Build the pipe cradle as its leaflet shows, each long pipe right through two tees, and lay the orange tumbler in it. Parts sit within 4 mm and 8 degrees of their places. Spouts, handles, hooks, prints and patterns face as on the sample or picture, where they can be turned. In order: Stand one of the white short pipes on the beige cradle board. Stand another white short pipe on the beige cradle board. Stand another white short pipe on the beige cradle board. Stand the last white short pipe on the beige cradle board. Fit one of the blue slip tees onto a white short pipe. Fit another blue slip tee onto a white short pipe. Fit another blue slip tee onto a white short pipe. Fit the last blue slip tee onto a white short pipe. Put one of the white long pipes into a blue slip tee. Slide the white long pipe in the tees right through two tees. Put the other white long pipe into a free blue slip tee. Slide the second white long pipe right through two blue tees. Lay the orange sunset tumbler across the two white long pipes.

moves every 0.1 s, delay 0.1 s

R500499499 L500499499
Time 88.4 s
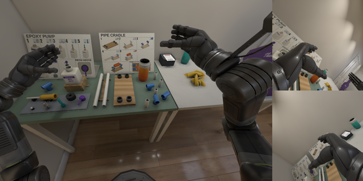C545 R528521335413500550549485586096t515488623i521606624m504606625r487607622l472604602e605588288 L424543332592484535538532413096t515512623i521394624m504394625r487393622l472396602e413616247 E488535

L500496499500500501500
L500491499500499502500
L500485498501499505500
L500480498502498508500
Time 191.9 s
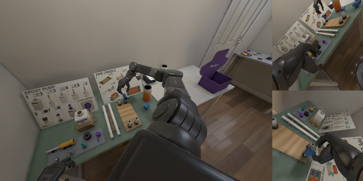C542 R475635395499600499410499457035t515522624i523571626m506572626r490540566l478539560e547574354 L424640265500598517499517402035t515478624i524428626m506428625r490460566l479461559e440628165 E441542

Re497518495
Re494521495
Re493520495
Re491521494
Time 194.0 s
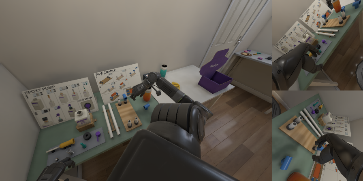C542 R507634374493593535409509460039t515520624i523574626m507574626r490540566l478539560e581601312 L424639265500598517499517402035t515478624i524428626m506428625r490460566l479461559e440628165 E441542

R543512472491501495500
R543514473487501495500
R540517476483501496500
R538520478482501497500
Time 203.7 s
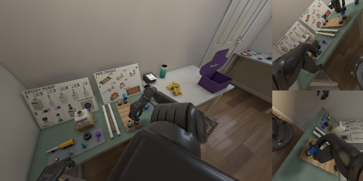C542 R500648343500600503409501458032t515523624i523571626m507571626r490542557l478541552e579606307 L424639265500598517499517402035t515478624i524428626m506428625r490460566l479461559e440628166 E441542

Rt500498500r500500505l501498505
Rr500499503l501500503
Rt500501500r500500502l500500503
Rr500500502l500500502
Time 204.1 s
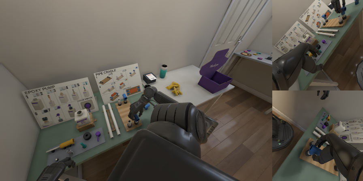C542 R500648343500600503409501458035t515522624i523571626m507571626r490541562l478540557e579606307 L424639265500598517499517402035t515478624i524428626m506428625r490460566l479461559e440628166 E441542

Ri501500500r500500503
R499498500r500500502l500500501
R499494500r500500502l500500501
R499488499
R501484500500502500500
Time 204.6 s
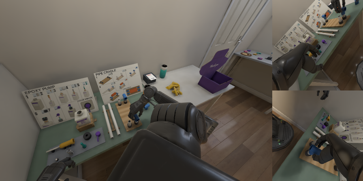C542 R500647343500600503409501458034t515522624i524571626m507571626r490541565l478540558e579605307 L424639265500598517499517402035t515478624i524428626m506428625r490460566l479461559e440628166 E441542

R505481502502506500500r500499501
R513484506505511502500l501499501
R522489510507515503500
R531495514508518503500
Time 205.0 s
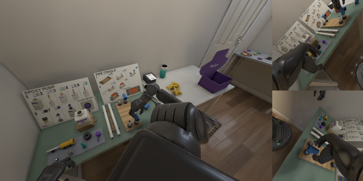C542 R504641345498600507406501467034t515522624i524571626m507571626r490540566l479539559e583605301 L424640265500598517499517402035t515478624i524428626m506428625r490460566l479461559e440628165 E441542

R535497516509519502500
R537500518508519502500
R539501519506519501500
R541503521503520500500
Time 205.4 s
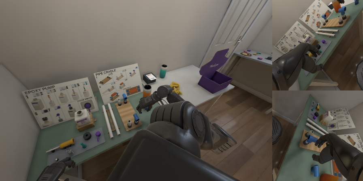C542 R518640352498598518400499493034t515522624i524571626m507571626r490540566l479539560e586605286 L424639265500598517499517402035t515478624i524428626m506428625r490460566l479461559e440628166 E441542

R541504521500520500500
R541507521497520501500
R539508521494520502500
R535510520491519502500
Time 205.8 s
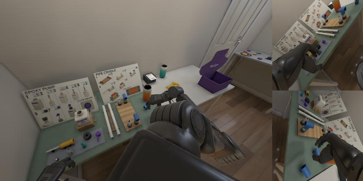C542 R535642361501599517402498520034t515522624i524571626m507571626r490540566l479539560e586605281 L424640265500598517499517402035t515478624i524428626m506428625r490460566l479461559e440628166 E441542

R532512519490517502500
R527515515491516502500
R521516512492514502500
R513515507495510501500
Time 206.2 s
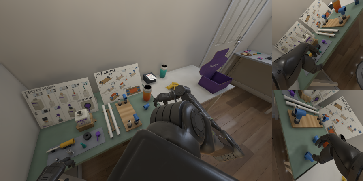C542 R546647367501600505409499541034t515522624i524571626m507571626r490540566l479539560e586605283 L424639265500598517499517402035t515478624i524428626m506428625r490460566l479461559e440628166 E441542

R506512504497507500500
R501508501
hold
hold
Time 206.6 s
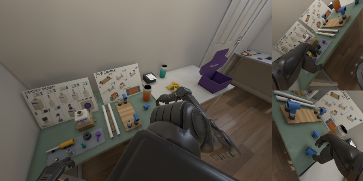C542 R550653369500600499414500551034t515522624i524571626m507571626r490540566l479539560e585606284 L424639265500598517499517402035t515478624i524428626m506428625r490460566l479461559e440628166 E441542

hold
R499502499500501500500t500497500i500503500m499503500
R498505499
R498512500501502500500
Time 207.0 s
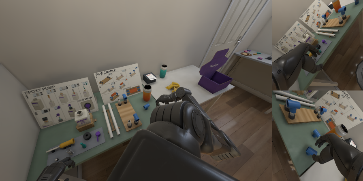C542 R550654368500600499414500551038t515520624i524574626m506574626r490540566l479539560e585607284 L424640265500598517499517402035t515478624i524428626m506428625r490460566l479461559e440628166 E441542

R497516500501503499500
R498519499
R499517500
R499513500500501500500
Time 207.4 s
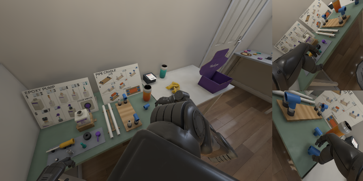C542 R550661369500600500416500554040t515520624i524574626m506574626r490540566l479539560e582609283 L424640265500598517499517402035t515478624i524428626m506428625r490460566l479461559e440628166 E441542

R499508500
hold
hold
hold
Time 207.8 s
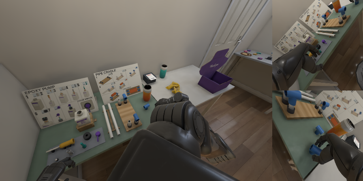C542 R550663369500600500416500554040t515520624i524574626m506574626r490540566l479539560e582610282 L424639265500598517499517402035t515478624i524428626m506428625r490460566l479461559e440628166 E441542

R498499499t500506500i500494500m500494500
Rt500512500i500488500m500488500
Rt500512500i500488500m500488500
Rt501509498i499495499m500495498r500500499l500500499
Rt502523492i498491496m500491495r500500497l500500498
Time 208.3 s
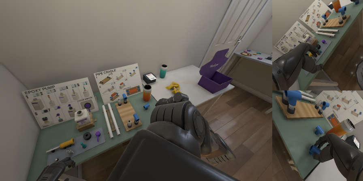C542 R550663369500600500416500554025t515526625i524565626m506566626r490540566l479539559e582610282 L424640265500598517499517402035t515478624i524428626m506428625r490460566l479461559e440628166 E441542

R499499500t504536484i497485493m499485491l501500497
R499498500t504536484i497482493m499483492r500500497
R499496500t504536484i497480493m499481492r500500497l501501497
R499492499r500500497
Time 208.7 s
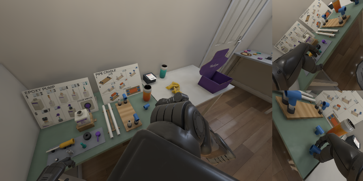C542 R550663368500600500416500554022t515530624i523566625m505566625r490540562l479539556e582610282 L424640265500598517499517402035t515478624i524428626m506428625r490460566l479461559e440628166 E441542

R497487500501499500500r500500497l500500498
R489479501504494499500r500500497l500500498
R480473503508490498500e501498504
R469472505511487497500r500501498l500501498
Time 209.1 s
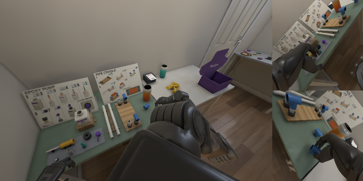C542 R546656369501600505412498548021t515529624i522566625m505565625r491540559l479540553e583609283 L424639265500598517499517402035t515478624i524428626m506428625r490460566l479461559e440628166 E441542

R462473506513486497500
R456474507514485498500
R454474509514486499500t503536483r499501499l500501499
R450475510513485500500
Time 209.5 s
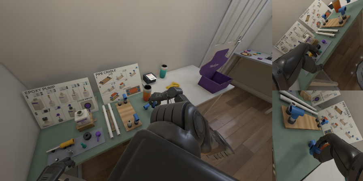C542 R530645373501597524405494530021t515529624i522566625m505565625r490541557l479541552e582610287 L424640265500598517499517402035t515478624i524428626m506428625r490460566l479461559e440628166 E441542

R448476510511485500500
R446478511508484500500r500501499
R446479512505484500500
R444481513501484500500
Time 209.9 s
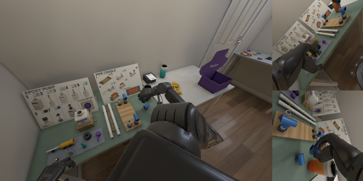C542 R510637378495594535401492507021t515530624i522566625m505565625r490542556l478541551e578610301 L424640265500598517499517402035t515478624i524428626m506428625r490460566l479461559e440628166 E441542

R444483514498484499500
R443485514494484498500e472486562
R444488514491484497500
R446492513489484496500t502535484r500501499
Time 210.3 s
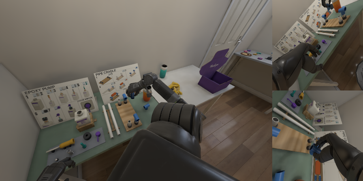C542 R487631383491596527401494486021t515530624i522566625m505565625r490542556l478541551e568604324 L424640265500598517499517402035t515478624i524428626m506428625r490460566l479461559e440628165 E441542

R450496513488485494500
R456501512487486494500
R461506511488487494500
R467514509489488495500
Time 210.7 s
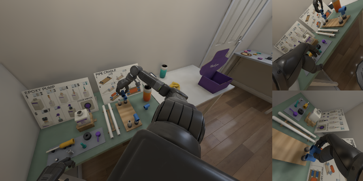C542 R470632387496600508406499467021t514530624i522566625m505566625r490543556l478541551e549595343 L424640265500599517499517402035t515478624i524428626m506428625r490460566l479461559e440628165 E441542

R474519506492489496500
R484520503495492497500t503534485i499481494m501482492
R492515500498495499500
R498508499500498500500
